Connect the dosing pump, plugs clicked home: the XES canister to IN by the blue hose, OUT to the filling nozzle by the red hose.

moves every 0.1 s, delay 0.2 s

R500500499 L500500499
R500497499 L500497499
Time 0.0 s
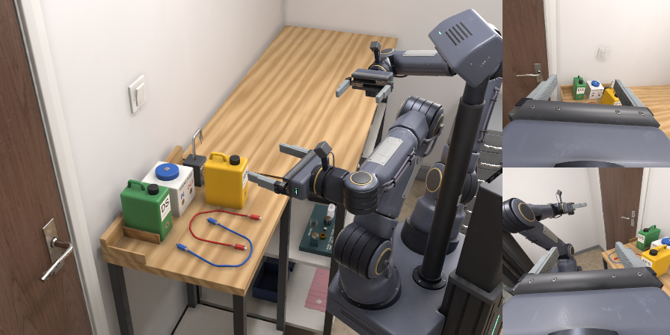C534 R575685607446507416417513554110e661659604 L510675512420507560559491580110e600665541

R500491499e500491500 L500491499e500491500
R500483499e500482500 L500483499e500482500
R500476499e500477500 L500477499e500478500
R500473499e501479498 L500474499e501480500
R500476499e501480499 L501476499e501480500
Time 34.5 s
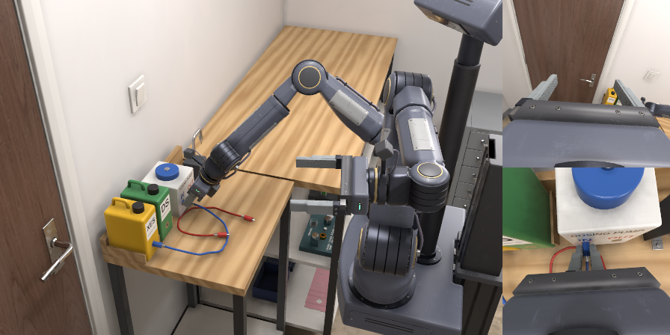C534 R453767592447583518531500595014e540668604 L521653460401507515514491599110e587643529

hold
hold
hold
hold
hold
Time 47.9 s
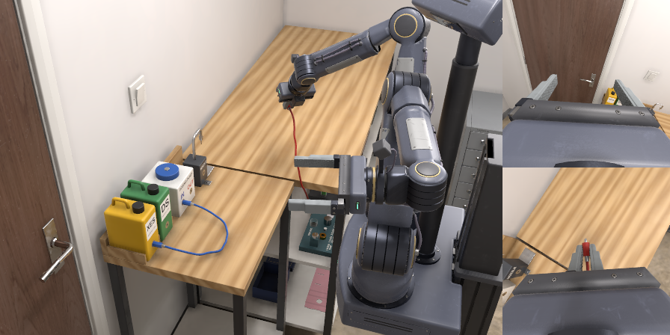C534 R532723664483581557596501528013e606635611 L521653461401507515514491599110e586643529

R500498493
R499497484500499499500
R498494470500498499500
R496490459500498500500
R495485455500497500500
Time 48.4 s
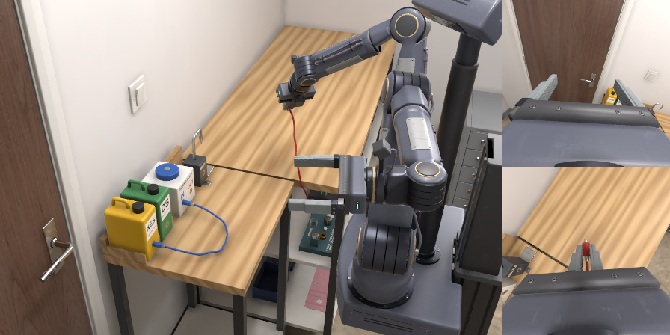C534 R531722661483581556596501528013e606635610 L521653461401507515514491599110e586643529

R495482453499495500500
R495478456499494500500
R494473458500494499500
R493468463500492499500
R493462467500491500500
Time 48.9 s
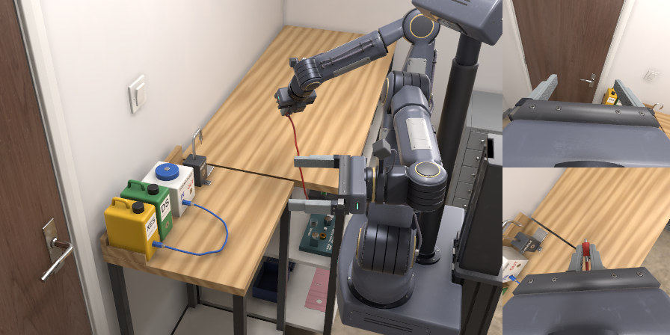C534 R528714638478581555593501536013e612634607 L521653460401507515514491599110e586643529

R493459474499490500500
R489456478499489500500
R480459480500486500500
R471465480500484500500
R462474480500483500500
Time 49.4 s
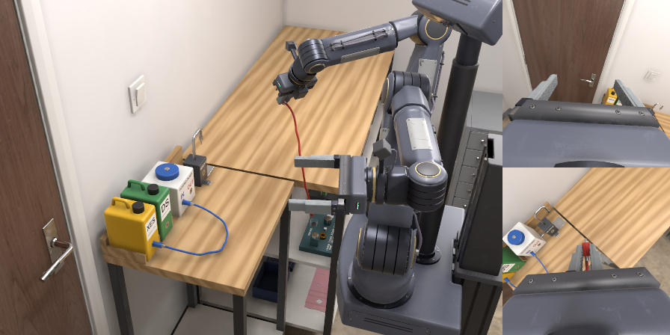C534 R524696623471581551587501549013e617634606 L521653460401507515514491599110e586643529

R456483482500482500500
R452490484500482501500
R452495485500483501500
R453500486500484501500
R455503488500485501500
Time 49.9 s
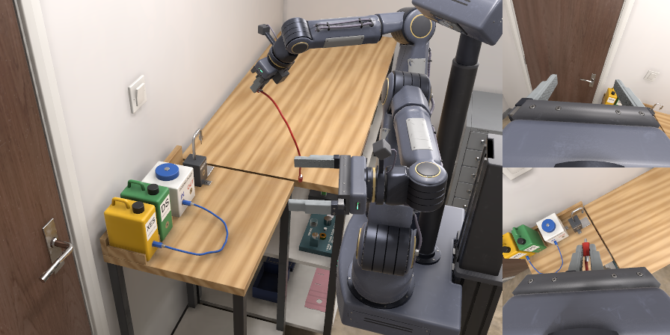C534 R502681612456581538565500576013e604633607 L521653460401507515514491599110e586643529

R461504491500487501500
R469504493500490501500
R480502495500494500500
R489501496500496500500
R496500498
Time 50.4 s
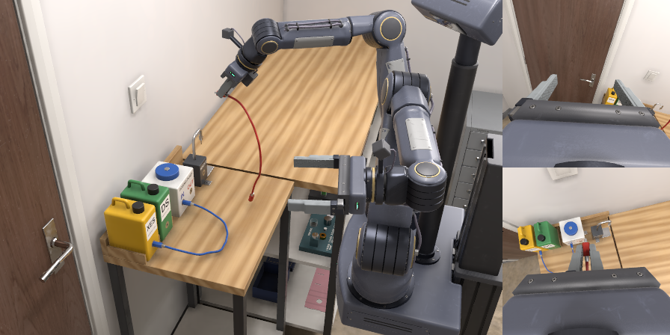C534 R479683607447581525544501590013e587636607 L520653460401507515514491599110e586643529

hold
hold
hold
hold
hold
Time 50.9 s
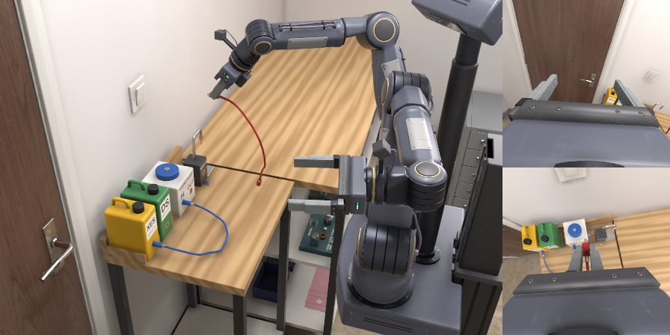C534 R476683606446581523541501591013e584637607 L521653460401507515514491599110e586643529

hold
hold
hold
hold
hold
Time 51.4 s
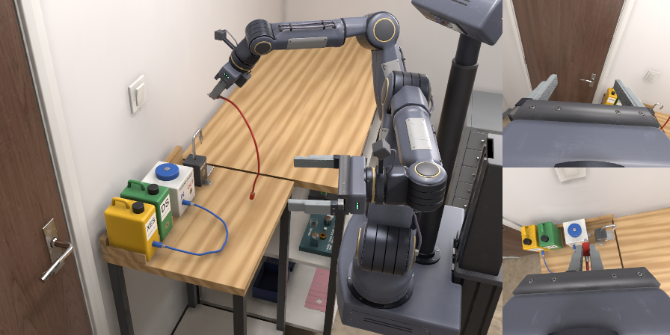C534 R476683606446581523541501591013e584637607 L520653460401507515514491599110e586643529

hold
hold
hold
hold
hold
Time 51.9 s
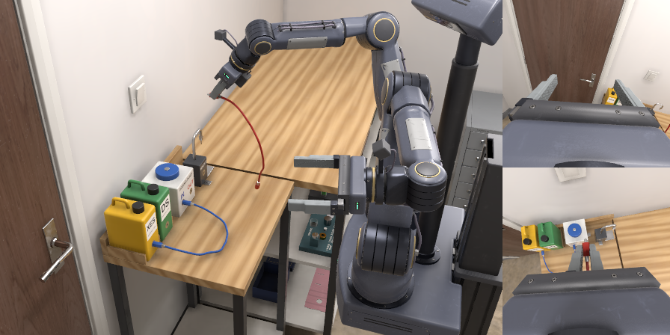C534 R476683606446581523541501591013e584637607 L520653460401507515514491599110e586643529

hold
hold
hold
hold
hold
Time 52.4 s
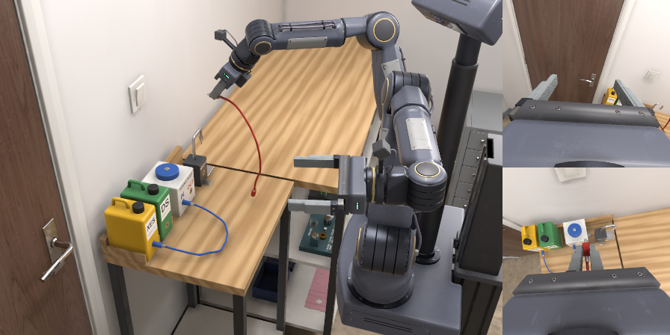C534 R476683606446581523541501591013e584637607 L520653460401507515514491599110e586643529

hold
hold
hold
hold
hold
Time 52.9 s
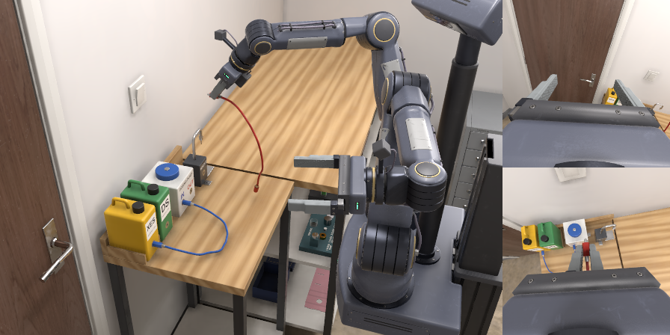C534 R476683606446581523541501591013e584637607 L521653460401507515514491599110e586643529

hold
hold
hold
hold
hold
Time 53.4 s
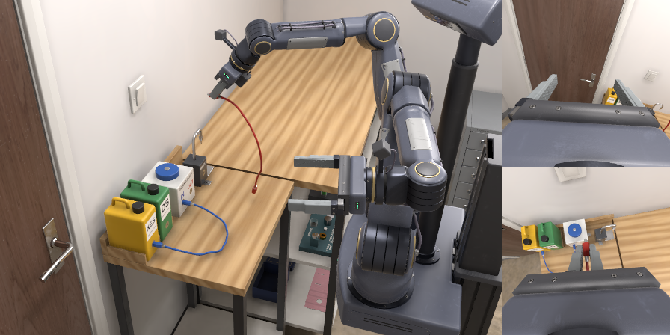C534 R476683606446581523541501591013e584637607 L520653460401507515514491599110e586643529

hold
hold
hold
hold
hold
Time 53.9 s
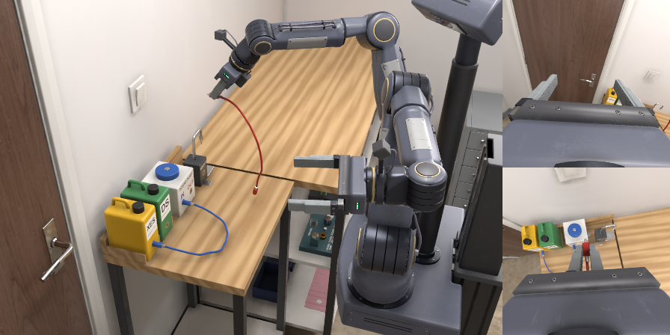C534 R476683606446581523541501591013e584637607 L520653460401507515514491599110e586643529

hold
hold
hold
hold
hold
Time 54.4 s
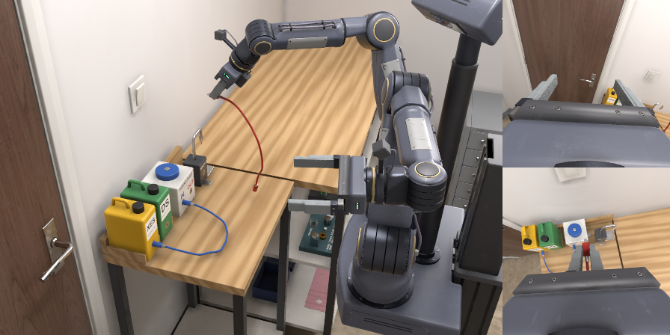C534 R476683606446581523541501591013e584637607 L520653460401507515514491599110e586643529

hold
hold
hold
hold
hold
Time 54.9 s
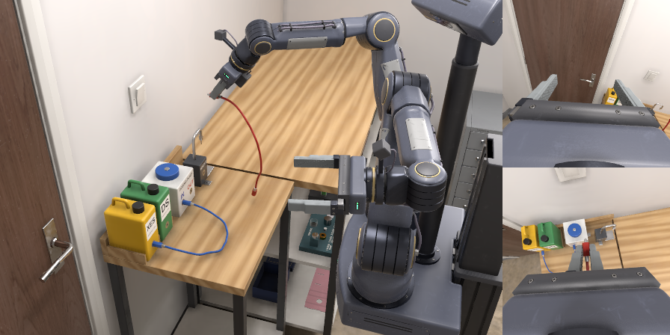C534 R476683606446581523541501591013e584637607 L520653460401507515514491599110e586643529

hold
hold
hold
hold
hold
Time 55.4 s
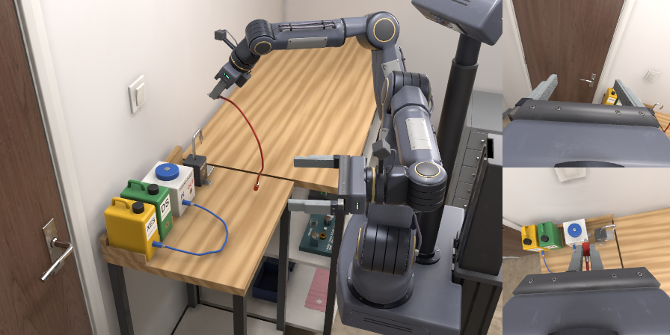C534 R476683606446581523541501591013e584637607 L520653460401507515514491599110e586643529

hold
hold
hold
hold
hold
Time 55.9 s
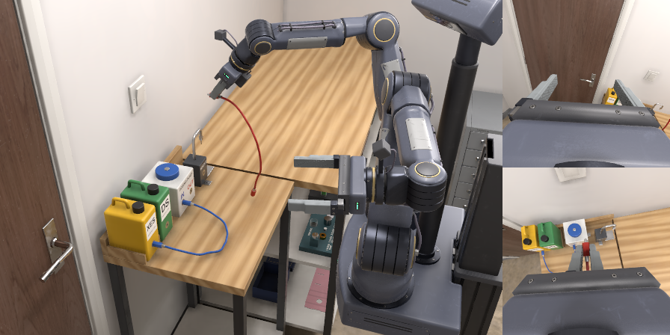C534 R476683606446581523541501591013e584637607 L520653460401507515514491599110e586643529

hold
hold
hold
hold
hold
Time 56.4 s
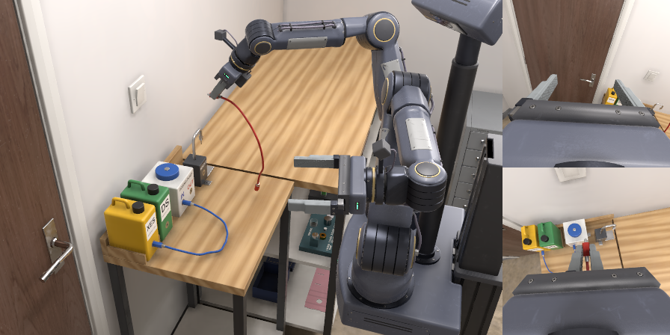C534 R476683606446581523541501591013e584637607 L520653460401507515514491599110e586643529

hold
hold
hold
hold
hold
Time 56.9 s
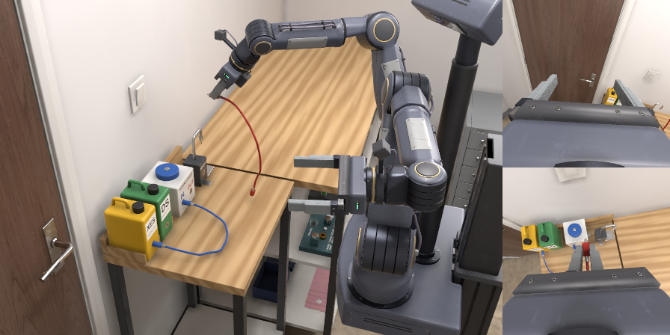C534 R476683606446581523541501591013e584637607 L520653460401507515514491599110e586643529

hold
hold
hold
hold
hold
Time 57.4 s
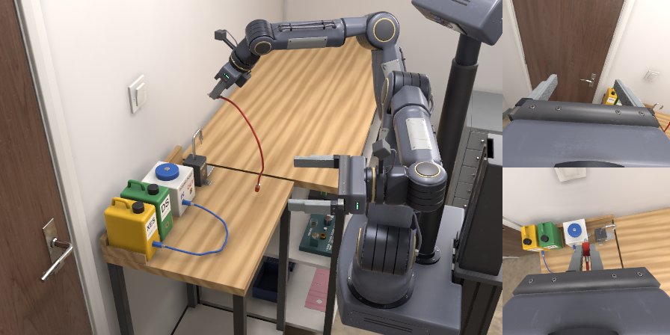C534 R476683606446581523541501591013e584637607 L521653460401507515514491599110e586643529

hold
hold
hold
hold
hold
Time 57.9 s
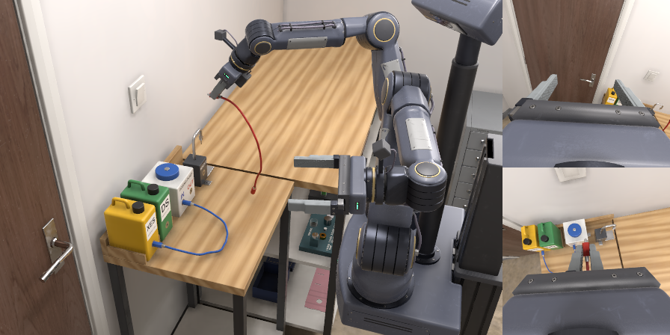C534 R476683606446581523541501591013e584637607 L521653460401507515514491599110e586643529

hold
hold
hold
hold
hold
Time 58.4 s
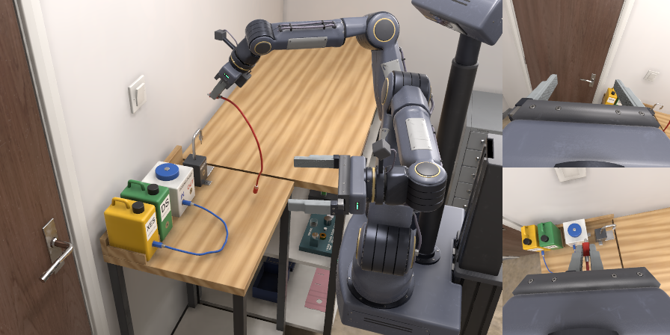C534 R476683606446581523541501591013e584637607 L520653460401507515514491599110e586643529

hold
hold
R499505499
R496514499
R492527499500499500500
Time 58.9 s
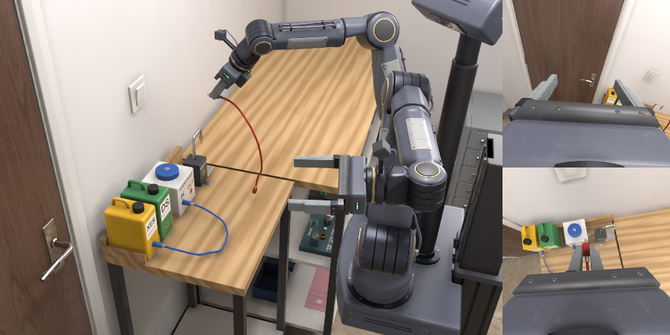C534 R476683606446581523541501591013e584637607 L521653460401507515514491599110e586643529

R489537499
R489543499500499500500
R490546499500498501500
R491546498
R492547499500499500500
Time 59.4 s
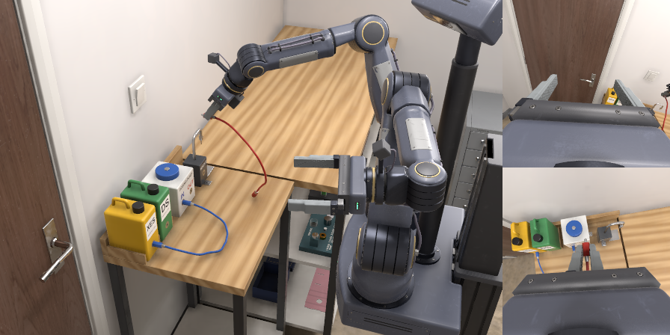C534 R470702606446581522539501592013e578639608 L520653460401507515514491599110e586643529

R492547499500499500500
R494547499
R495547499500498500500
R495546499
R495547500500499501500
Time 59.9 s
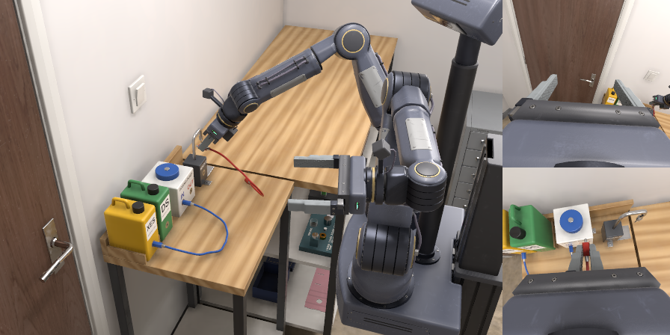C534 R466728605445581521537501593013e567645608 L520653460401507515514491599110e586643529

R496546499500499501500
R497542499500499500500
R498538499501499500500
R498532499501499500500
R499527499500498500500
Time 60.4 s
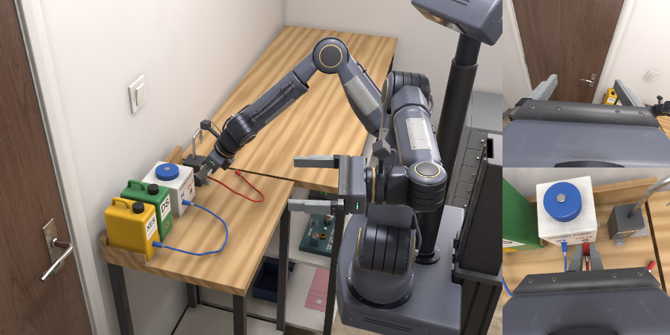C534 R463753605445581520535501594013e554653605 L521653460401507515514491599110e586643529

R499521500
R500516500
R500510499500499501500
R500506500
hold
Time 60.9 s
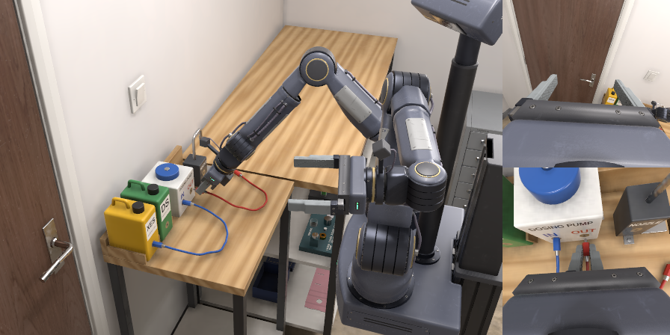C534 R462765605444581519533501594013e546659600 L520653460401507515514491599110e586643529

R501500499
hold
hold
R501499500
R499499500501499499500
R497499501501499498500
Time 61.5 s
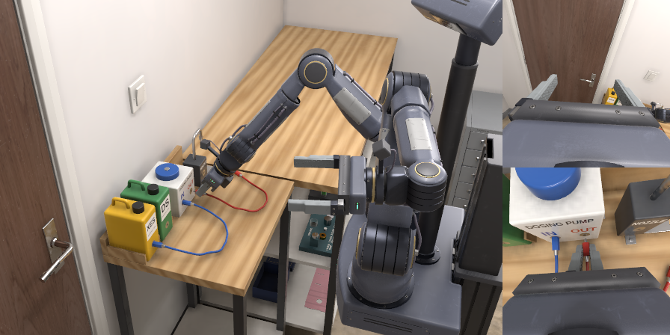C534 R462767605444581518532501595013e545659599 L521653460401507515514491599110e586643529

R496499501
R496499501
R496499501
R496499502
R495498502
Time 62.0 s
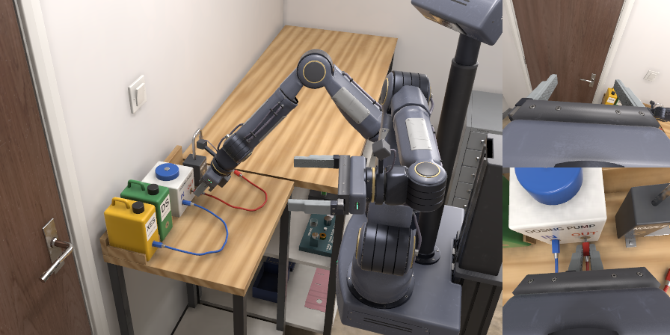C534 R460767605445581518532500595013e545661601 L520653460401507515514491599110e586643529

R494498503
R492498503
R490498504
R489498504
R489498505
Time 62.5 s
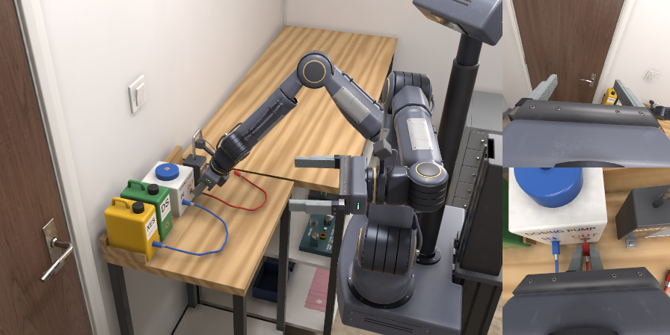C534 R459767606446582518531500595013e545662604 L521653460401507515514491599110e586643529

R487498505
R486498506
R484498506
R483497507
R481496507
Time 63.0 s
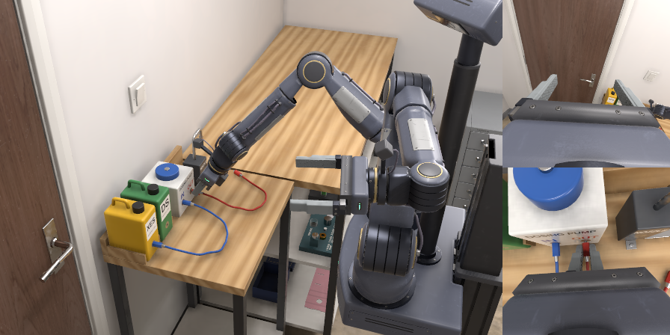C534 R459767606447583518531499595013e544664605 L521653460401507515514491599110e586643529

R480496508
R480497508501500505500
R481497508
R499502500500500500500
hold
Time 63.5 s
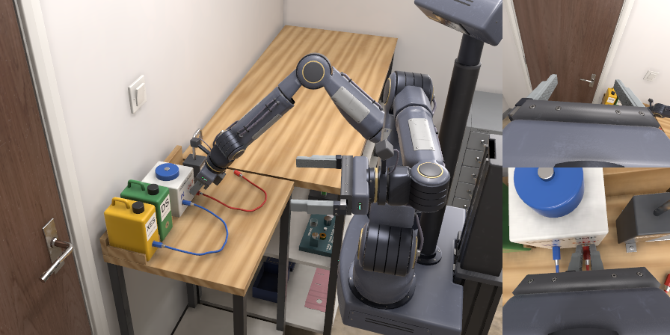C534 R457766606448584517531500595014e544665607 L522653460401507515514491599110e586643529

hold
hold
hold
hold
R500502500
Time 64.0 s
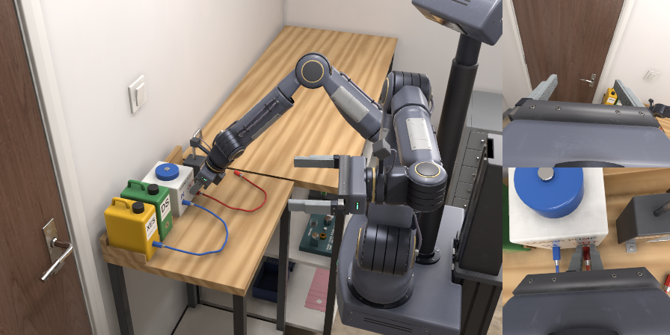C534 R457766606448584518531500595013e544665607 L521653460401507515514491599110e586643529

R502502499
hold
hold
hold
R502501499499500498500
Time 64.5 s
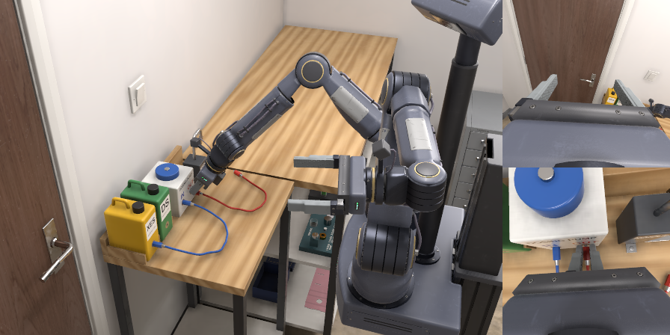C534 R457766606448583518531500595013e544664606 L520653460401507515514491599110e586643529

R502500499498500495500
R502500499497501492500
R502500499497501492500
R501500499497501494500
R499501500
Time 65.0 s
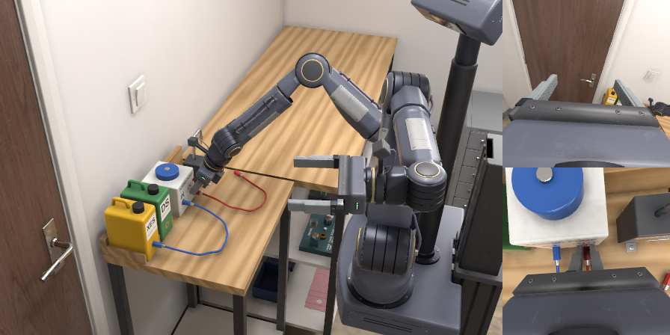C534 R457766606453587516531500595013e544666610 L520653460401507515514491599110e586643529

R497501501
R496500501
R494500502
R492500503
R490500503
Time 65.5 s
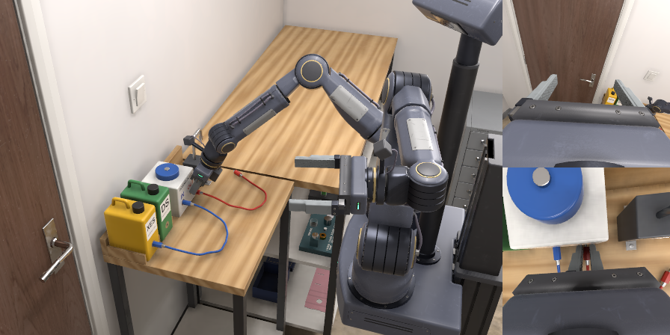C534 R457766606458590514532500595013e544669613 L521653460401507515514491599110e586643529

R488500504
R487500505
R485500506
R483500506
R481500507
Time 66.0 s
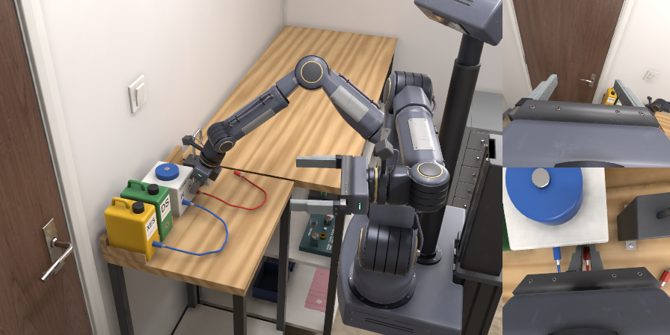C534 R457766606460591513532500595013e543670614 L522653460401507515514491599110e587643529

R498502500500500500500
hold
hold
hold
hold
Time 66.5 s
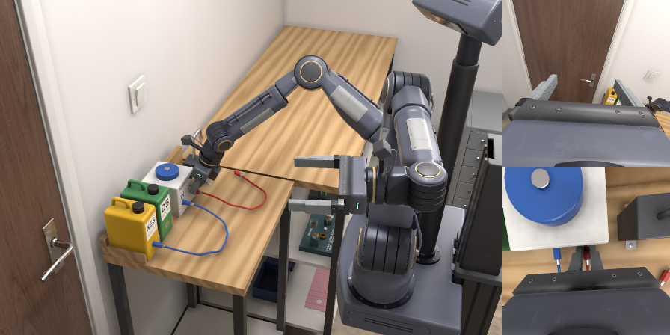C534 R457766606461591513532500595013e544670614 L521653460401507515514491599110e586643529

hold
R499502500
R500501499
R501501499
hold
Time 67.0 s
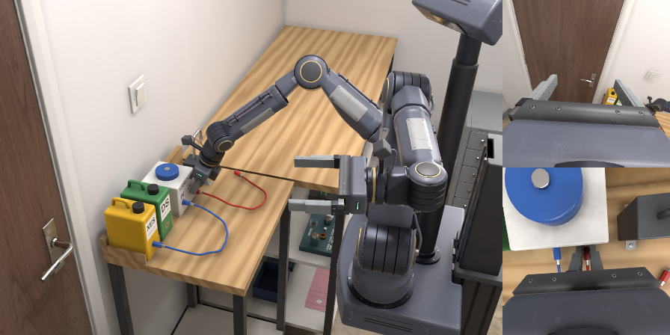C534 R457766606461591513532500595013e544670614 L521653460401507515514491599110e586643529

hold
R501499499
hold
hold
hold
R501499499500500500512
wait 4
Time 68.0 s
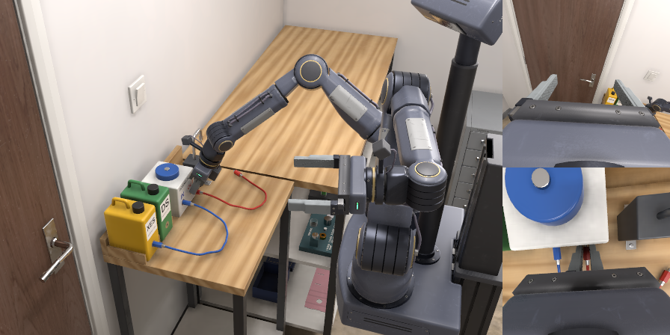C534 R457766606461591513532500595020e544670614 L521653460401507515514491599110e586643529

hold
R501500501501500502500
R503502501502500505500
R505504499503500508500
R505505498504500512500
R505504498505500514500
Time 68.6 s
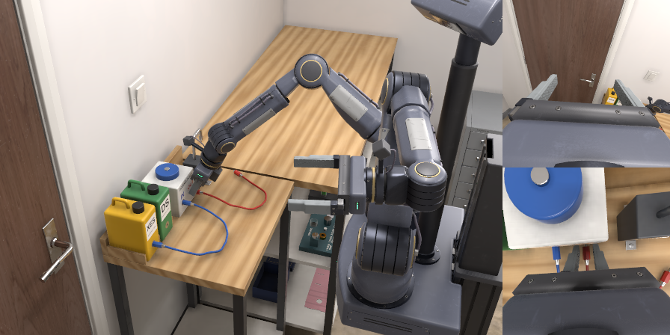C534 R457767606458590514532500595025e544668613 L520653460401507515514491599110e586643529

R504502499504500512500e495487456
R504501498502500508500e496494468
R503501499e498498485
hold
hold
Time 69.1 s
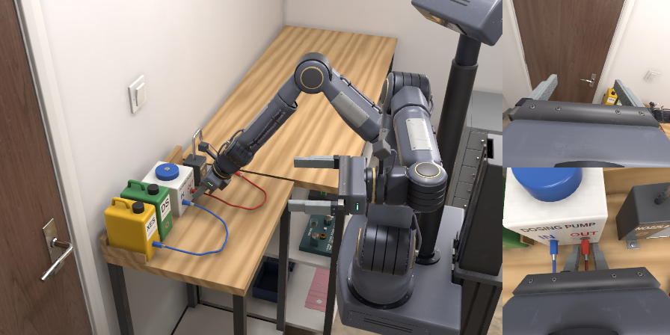C534 R459769606441578520531500595025e543661595 L521653460401507515514491599110e586643529

hold
R500498501500501497500e500500502
R500498501498500495500e500501505
R500499499497499493500e501503516
R500499499497499493500
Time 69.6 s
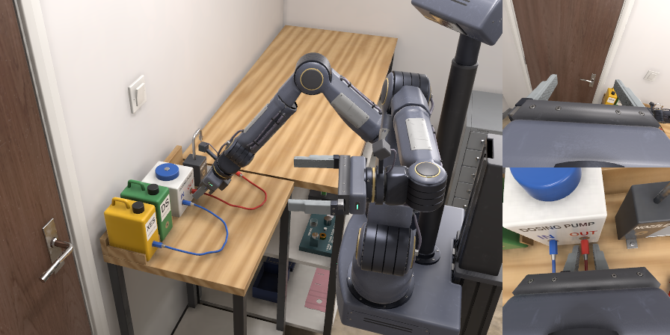C534 R459769606443580520532499595025e542661594 L520653460401507515514491599110e586643529

R501498499498500494500
hold
hold
R501499499500500501475
hold
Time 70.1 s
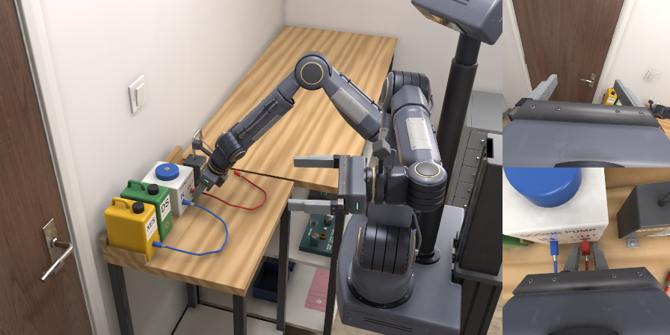C534 R459768606450585517531500595025e544663603 L521653460401507515514491599110e586643529

hold
hold
hold
hold
hold
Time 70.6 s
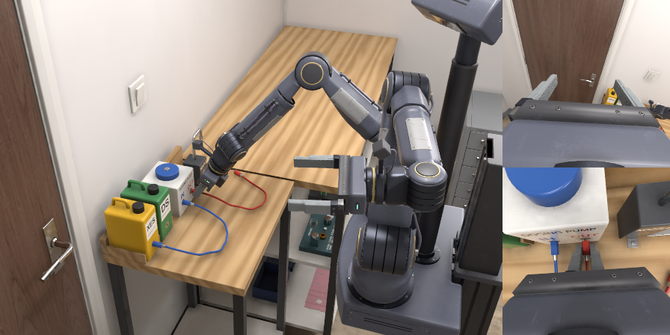C534 R459768606449585517531500595014e544663602 L520653460401507515514491599110e586643529

R499499501
R497499501
R495499502
R493498503500500500500
hold
R492499503
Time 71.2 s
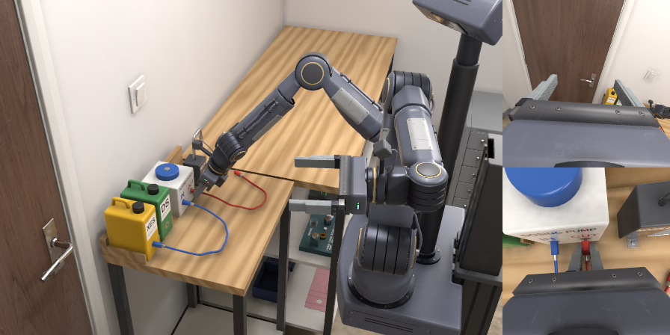C534 R459768606450585516531500595013e543663603 L521653460401507515514491599110e586643529

hold
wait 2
R491498504501500503500
R490498504501500504500
R488498505501500504500
R486497505501500504500
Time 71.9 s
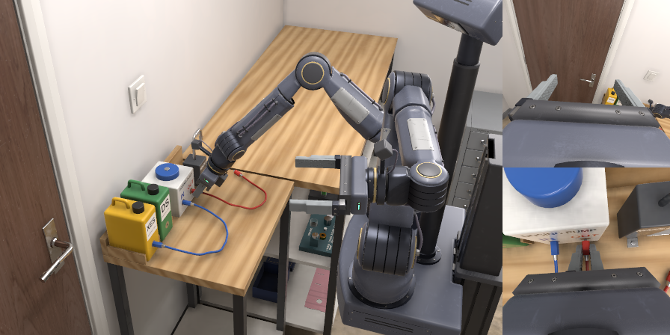C534 R459768606451586516531500595013e543664604 L521653460401507515514491599110e586643529

R485497506501500504500
R484497506
R483497506
R482497507501500505500
R482496507
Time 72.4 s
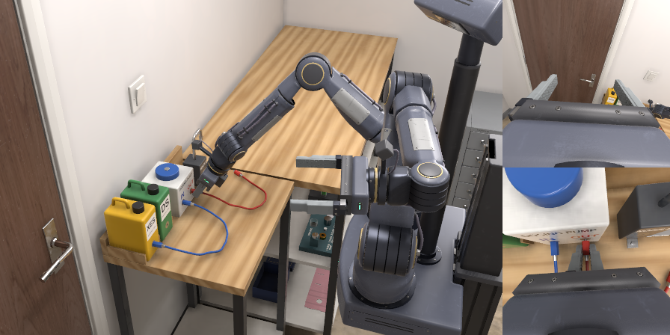C534 R459768606450585517531500595013e543664603 L521653460401507515514491599110e586643529

R483496506
R483496506
R482496507501500505500
R481496507
R480495507
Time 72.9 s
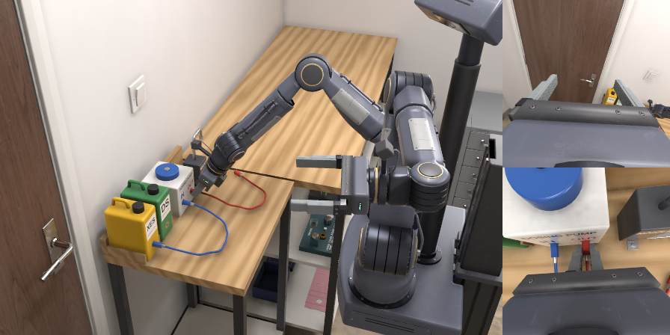C534 R458768606449585517531500595013e543664603 L522653460401507515514491599110e586643529

R479495508
R498501501500500500500
hold
hold
hold
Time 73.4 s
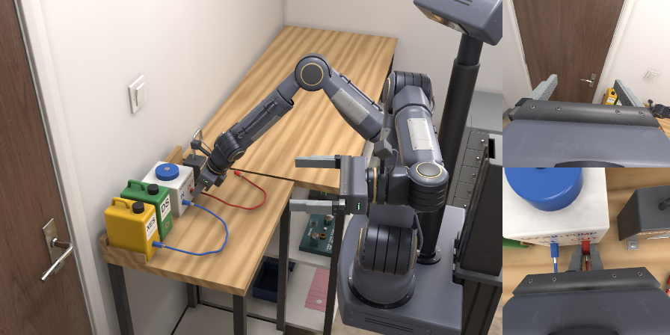C534 R458768606450585517531500595013e543664604 L521653460401507515514491599110e586643529

hold
hold
R500501500
R502501499
R503501499
